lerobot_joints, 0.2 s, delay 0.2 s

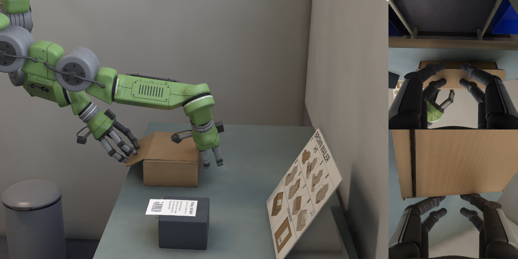R joints -3 42 19 21 59 -90 -83, 684 -36 844, 12 53 -84, -31 82 48, 27, tips 19 -22 147, 18 21 146, -18 22 146, -18 -22 147. L joints -49 -35 51 82 -11 -83 -12, 448 -17 840, 70 2 -72, -2 100 1, 28, tips 19 22 147, 18 -22 146, -18 -22 146, -18 21 146. Torso joints 720. Base. Camera 775 -1610 1519, -8 93 -35, 100 9 0
{"right_j1.pos": -2.9, "right_j2.pos": 41.6, "right_j3.pos": 19.5, "right_j4.pos": 21.4, "right_j5.pos": 59.2, "right_j6.pos": -89.7, "right_j7.pos": -83.4, "right_grip.pos": 22, "right_thumb_x.pos": 18.6, "right_thumb_y.pos": -21.9, "right_thumb_z.pos": 146.6, "right_index_x.pos": 18.4, "right_index_y.pos": 21.4, "right_index_z.pos": 146.3, "right_middle_x.pos": -18.4, "right_middle_y.pos": 21.8, "right_middle_z.pos": 146.5, "right_ring_x.pos": -18.4, "right_ring_y.pos": -21.7, "right_ring_z.pos": 146.7, "left_j1.pos": -48.8, "left_j2.pos": -35.0, "left_j3.pos": 50.7, "left_j4.pos": 81.8, "left_j5.pos": -11.2, "left_j6.pos": -82.6, "left_j7.pos": -12.2, "left_grip.pos": 22, "left_thumb_x.pos": 18.5, "left_thumb_y.pos": 21.9, "left_thumb_z.pos": 146.9, "left_index_x.pos": 18.4, "left_index_y.pos": -22.4, "left_index_z.pos": 146.2, "left_middle_x.pos": -18.4, "left_middle_y.pos": -21.7, "left_middle_z.pos": 146.3, "left_ring_x.pos": -18.4, "left_ring_y.pos": 21.2, "left_ring_z.pos": 146.4, "t1.pos": 720.1, "forward.pos": 0.0, "left.pos": 0.0, "turn_left.pos": 0.0}

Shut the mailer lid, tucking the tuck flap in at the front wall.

{"right_j1.pos": -2.8, "right_j2.pos": 41.3, "right_j3.pos": 19.8, "right_j4.pos": 21.5, "right_j5.pos": 59.3, "right_j6.pos": -89.9, "right_j7.pos": -83.3, "right_grip.pos": 22, "right_thumb_x.pos": 18.6, "right_thumb_y.pos": -22.5, "right_thumb_z.pos": 146.9, "right_index_x.pos": 18.4, "right_index_y.pos": 22.3, "right_index_z.pos": 147.2, "right_middle_x.pos": -18.4, "right_middle_y.pos": 21.6, "right_middle_z.pos": 146.6, "right_ring_x.pos": -18.4, "right_ring_y.pos": -22.5, "right_ring_z.pos": 145.8, "left_j1.pos": -52.0, "left_j2.pos": -33.7, "left_j3.pos": 44.5, "left_j4.pos": 80.7, "left_j5.pos": -27.3, "left_j6.pos": -73.3, "left_j7.pos": -4.5, "left_grip.pos": 23, "left_thumb_x.pos": 18.5, "left_thumb_y.pos": 21.7, "left_thumb_z.pos": 146.9, "left_index_x.pos": 18.4, "left_index_y.pos": -22.9, "left_index_z.pos": 146.8, "left_middle_x.pos": -18.4, "left_middle_y.pos": -23.0, "left_middle_z.pos": 147.1, "left_ring_x.pos": -18.4, "left_ring_y.pos": 22.6, "left_ring_z.pos": 147.0, "t1.pos": 719.9, "forward.pos": 0.0, "left.pos": 0.2, "turn_left.pos": 0.0}
